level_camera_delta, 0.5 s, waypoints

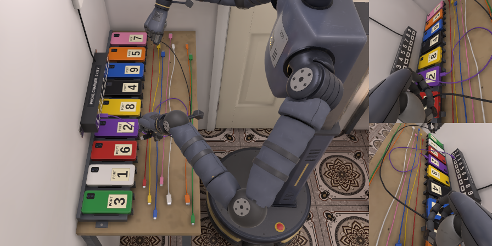R -107 1024 1133, -9 100 3, -38 0 -92, 0, tips 18 40 107, 20 53 109, 7 45 62, -10 44 56, -22 42 50. L -109 1025 670, -23 97 -10, 52 4 -85, 0, tips 18 -41 107, 19 -53 108, 7 -45 62, -10 -43 55, -22 -42 50. Base. Camera 1144, 0 82 58, 100 0 0

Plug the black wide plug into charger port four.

R433495473497475501500t501514491i502487491m500500501r500500500l500500501 L434497602500527502500t504478484i505519485m500501500r500500500l501501500 B500500500
